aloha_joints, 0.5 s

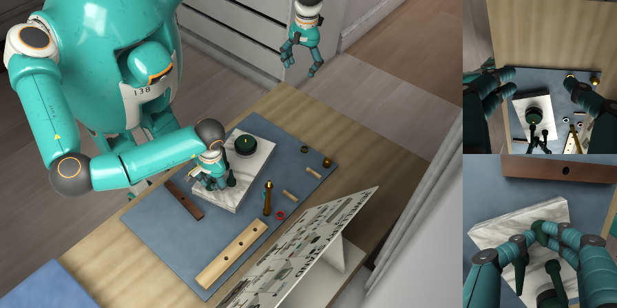R joints 75 39 -66 98 80 -88 -109, 413 -59 68, -13 6 -99, -99 -2 13, 8, tips 0 -13 145, 12 11 146, -12 13 147. L joints 88 92 -73 118 -80 83 46, 398 336 222, 0 0 -100, 100 1 0, 59, tips 0 39 145, 12 -38 146, -12 -38 147. Torso joints 469. Base. Camera 915 -479 980, -45 45 -77, 73 69 -2
[1.536, 1.607, -1.283, 2.053, -1.391, 1.447, 0.805, 0.47, 0.000, 0.039, 0.145, 0.012, -0.038, 0.146, -0.012, -0.038, 0.147, 1.302, 0.674, -1.160, 1.710, 1.397, -1.540, -1.899, 0.06, 0.000, -0.013, 0.145, 0.012, 0.011, 0.146, -0.012, 0.013, 0.147, 0.469, 0.000, 0.000, 0.000]

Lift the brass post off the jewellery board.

[1.536, 1.607, -1.283, 2.051, -1.391, 1.447, 0.803, 0.48, 0.000, 0.038, 0.145, 0.012, -0.038, 0.146, -0.012, -0.039, 0.147, 1.426, 0.641, -1.107, 1.608, 1.480, -1.635, -1.932, 0.24, 0.000, -0.024, 0.146, 0.012, 0.023, 0.147, -0.012, 0.023, 0.147, 0.469, 0.000, 0.000, 0.000]
